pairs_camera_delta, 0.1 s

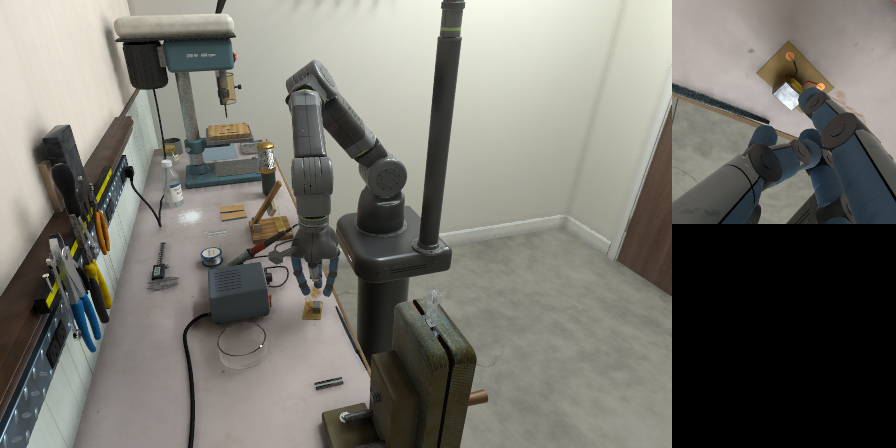R -42 134 928, 1 88 48, 6 -48 88, 0, tips 0 22 134, 21 4 155, -1 28 156, -21 3 156. Camera 628, -1 -88 -48

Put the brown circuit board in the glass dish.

position x=+0 y=+18 z=+11 thumb thumb_x=+0 thumb_y=+3 thumb_z=-3 index index_x=+0 index_y=+0 index_z=+0 middle middle_x=+0 middle_y=-3 middle_z=-1 ring ring_x=+0 ring_y=+0 ring_z=+0
